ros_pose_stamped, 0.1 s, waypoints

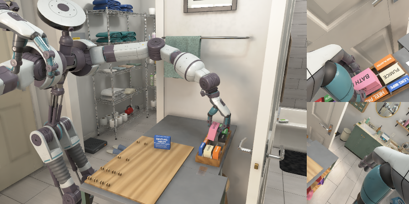R 406 -563 1390, 0 0 -100, 100 0 0, 119, tips 21 -14 152, 30 130 154, 6 130 155. L 901 124 986, -28 10 -95, -95 12 29, 34, tips 21 -31 153, 34 -85 154, 9 -85 154. Base. Camera 952 -1081 1490, -31 90 -29, 95 32 -1
right_pose: {position: {x: 0.4058, y: -0.5631, z: 1.3903}, orientation: {x: -0.707, y: -0.707, z: -0.001, w: 0.001}}
right_gripper: {position: 0.1190}
right_thumb: {thumb_x: 0.0213, thumb_y: -0.0136, thumb_z: 0.1519}
right_index: {index_x: 0.0300, index_y: 0.1296, index_z: 0.1536}
right_middle: {middle_x: 0.0057, middle_y: 0.1303, middle_z: 0.1545}
left_pose: {position: {x: 0.9006, y: 0.1237, z: 0.9859}, orientation: {x: 0.652, y: -0.743, z: -0.130, w: 0.076}}
left_gripper: {position: 0.0340}
left_thumb: {thumb_x: 0.0210, thumb_y: -0.0310, thumb_z: 0.1528}
left_index: {index_x: 0.0336, index_y: -0.0853, index_z: 0.1542}
left_middle: {middle_x: 0.0090, middle_y: -0.0855, middle_z: 0.1544}
base: {forward: 0.0000, left: 0.0000, turn_left: 0.000}

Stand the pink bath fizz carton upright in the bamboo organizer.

right_pose: {position: {x: 0.4050, y: -0.5630, z: 1.3897}, orientation: {x: -0.707, y: -0.707, z: 0.000, w: 0.000}}
left_pose: {position: {x: 0.9025, y: 0.1244, z: 0.9819}, orientation: {x: 0.651, y: -0.745, z: -0.130, w: 0.070}}
left_gripper: {position: 0.0195}
left_thumb: {thumb_x: 0.0224, thumb_y: -0.0469, thumb_z: 0.1490}
left_index: {index_x: 0.0326, index_y: -0.0766, index_z: 0.1523}
left_middle: {middle_x: 0.0082, middle_y: -0.0774, middle_z: 0.1512}
base: {forward: 0.0000, left: -0.0002, turn_left: 0.000}
